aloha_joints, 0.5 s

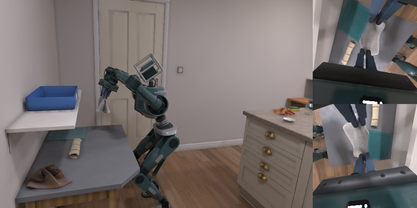R joints 126 35 -90 110 108 -80 -26, 417 -54 1067, 35 26 -90, 90 18 40, 8. L joints 131 28 -92 110 106 -83 2, 405 36 1068, 42 -12 -90, -90 -18 -39, 7. Torso joints 265. Base. Camera 567 1673 1426, -32 -92 -24, -95 32 4
[2.282, 0.485, -1.609, 1.921, 1.851, -1.450, 0.043, 0.07, 2.201, 0.613, -1.573, 1.912, 1.892, -1.389, -0.458, 0.07, 0.265, 0.000, 0.000, 0.000]

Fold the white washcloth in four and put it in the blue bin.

[2.282, 0.537, -1.560, 1.899, 1.797, -1.437, -0.206, 0.05, 2.301, 0.583, -1.577, 1.940, 1.807, -1.407, -0.214, 0.05, 0.266, 0.000, 0.000, 0.000]
